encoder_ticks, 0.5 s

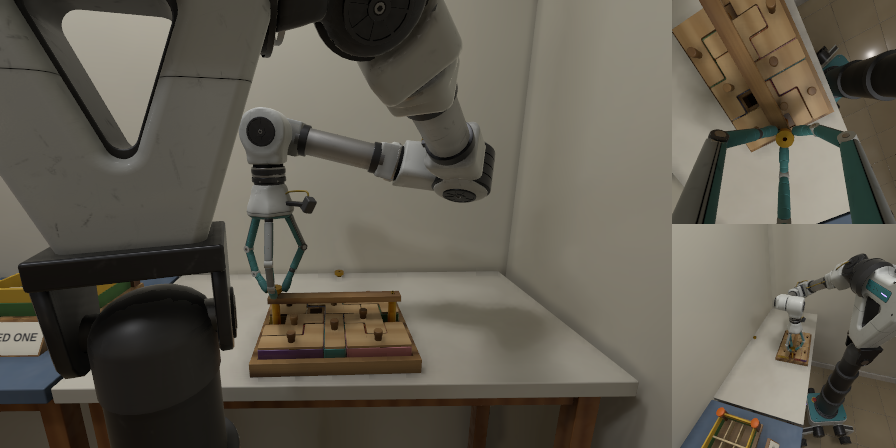R joints 40 50 -56 132 -118 104 144, 296 -143 112, 0 0 -100, -27 96 0, 26, tips 0 -18 199, 16 11 199, -18 10 200. Torso joints 499. Base. Camera -301 -80 382, 93 -29 -24, -30 -95 -1
2503,2614,1410,3554,704,3232,3684,26,0,-18,199,16,11,199,-18,10,200,499,0,0,2048

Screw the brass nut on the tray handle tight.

2599,2634,1302,3551,734,3177,2969,32,0,-22,199,19,12,199,-20,12,200,499,0,0,2048
